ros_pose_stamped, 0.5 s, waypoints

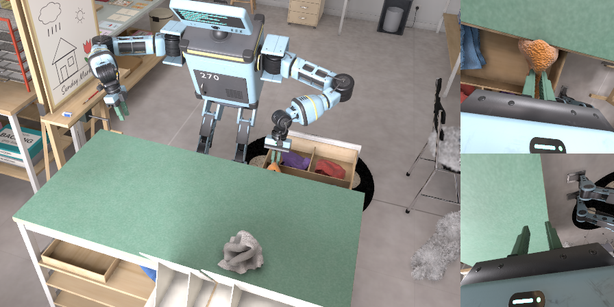R 474 -331 941, 0 27 -96, -100 2 1, 32. L 404 355 795, 22 1 -97, -3 -100 -2, 10. Base. Camera 1880 535 2019, -75 -20 -63, -28 96 4
right_pose: {position: {x: 0.4740, y: -0.3314, z: 0.9408}, orientation: {x: -0.693, y: 0.709, z: 0.097, w: 0.093}}
right_gripper: {position: 0.0316}
left_pose: {position: {x: 0.4043, y: 0.3554, z: 0.7954}, orientation: {x: -0.993, y: 0.016, z: -0.113, w: 0.008}}
left_gripper: {position: 0.0098}
base: {forward: 0.0000, left: 0.0000, turn_left: 0.000}

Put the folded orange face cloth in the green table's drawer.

right_pose: {position: {x: 0.4739, y: -0.3315, z: 0.9411}, orientation: {x: -0.693, y: 0.709, z: 0.097, w: 0.093}}
left_pose: {position: {x: 0.4108, y: 0.4346, z: 0.7361}, orientation: {x: -0.990, y: 0.007, z: -0.119, w: 0.075}}
left_gripper: {position: 0.0054}
